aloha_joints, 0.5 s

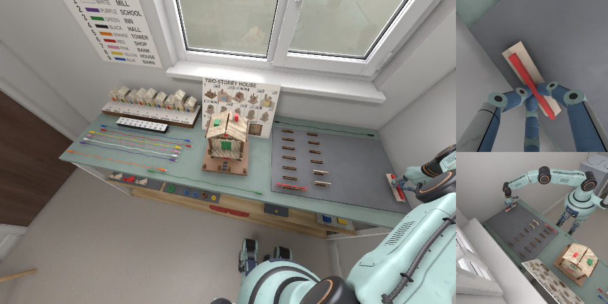R joints 45 68 41 1 58 -76, 466 -528 782, 1 -15 -99, 85 52 -7, 6, tips 0 -8 148, 14 9 148, -8 4 147. Torso joints 244. Base. Camera 43 224 1478, 53 11 -84, 21 -98 0
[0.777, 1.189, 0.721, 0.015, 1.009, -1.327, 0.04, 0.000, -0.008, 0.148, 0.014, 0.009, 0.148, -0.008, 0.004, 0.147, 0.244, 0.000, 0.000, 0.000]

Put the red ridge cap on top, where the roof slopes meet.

[0.779, 1.158, 0.738, 0.016, 1.023, -1.329, 0.00, 0.000, 0.005, 0.140, -0.002, -0.002, 0.138, 0.006, -0.004, 0.138, 0.244, 0.000, 0.000, 0.000]
